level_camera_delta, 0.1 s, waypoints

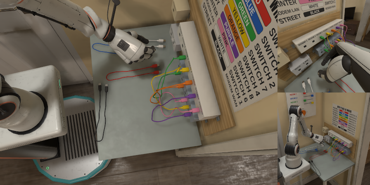R 36 740 478, 50 73 46, 62 6 -78, 8, tips 21 45 176, 22 87 178, 9 62 105, -14 57 94, -30 55 84. Camera 920, -1 95 32, 100 1 0

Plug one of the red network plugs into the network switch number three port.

R505526491500515499499t500500500i500501500m500500500r500500499l500500500
